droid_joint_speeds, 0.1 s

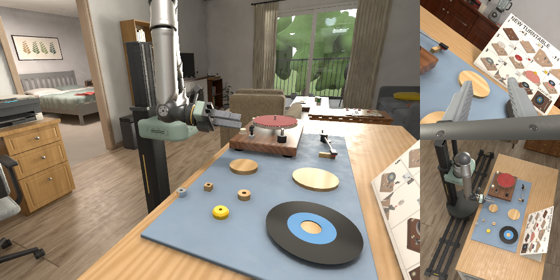R joints 55 35 -3 133 112 80 -27, 452 -274 168, 98 15 -12, 19 -75 63, 45. Torso joints 527. Base. Camera 668 -895 343, -42 84 -33, 90 43 -4

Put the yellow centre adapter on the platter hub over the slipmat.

[0.04, -0.08, -0.04, -0.14, 0.20, -0.36, 0.67, 0.56, 0.000, 0.000, 0.000, 0.00]
